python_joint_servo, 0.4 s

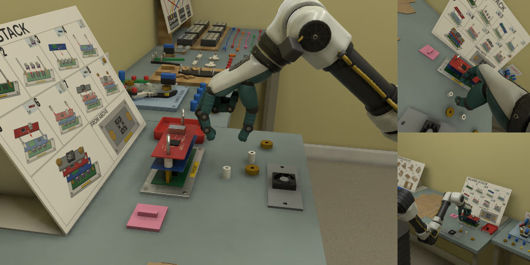R joints 30 7 103 2 -92 8, 559 -283 89, 0 0 -100, 99 -14 0, 39, tips 16 20 125, 24 74 125, 7 74 126, -10 40 66, -22 39 60. Torso joints 290. Base. Camera 613 376 372, -1 -92 -40, -100 -1 3
arm.servo_j([0.523, 0.129, 1.806, 0.036, -1.607, 0.141])
arm.gripper.move(0.039)
arm.move_thumb(0.016, 0.020, 0.125)
arm.move_index(0.024, 0.074, 0.125)
arm.move_middle(0.007, 0.074, 0.126)
arm.move_ring(-0.010, 0.040, 0.066)
arm.move_little(-0.022, 0.039, 0.060)
torso.move(0.290)
base.move(0.000, 0.000, 0.000)

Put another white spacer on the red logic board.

arm.servo_j([0.455, 0.119, 1.767, 0.028, -1.504, 0.143])
arm.move_thumb(0.015, 0.019, 0.125)
arm.move_index(0.024, 0.075, 0.125)
arm.move_little(-0.021, 0.039, 0.060)
